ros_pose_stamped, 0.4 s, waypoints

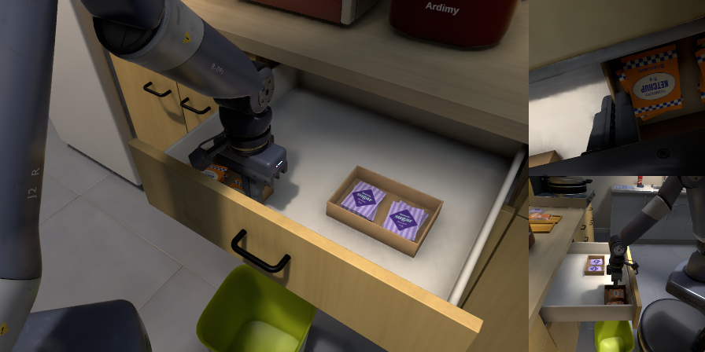R 343 352 35, 1 0 -100, -71 71 0, 2. Camera 311 -141 568, 7 71 -70, 99 -15 -5
pose: {position: {x: 0.3427, y: 0.3523, z: 0.0354}, orientation: {x: -0.383, y: 0.924, z: 0.001, w: 0.003}}
gripper: {position: 0.0021}

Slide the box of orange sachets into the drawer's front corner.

pose: {position: {x: 0.3406, y: 0.3526, z: 0.0354}, orientation: {x: -0.386, y: 0.922, z: 0.002, w: 0.003}}
gripper: {position: 0.0201}
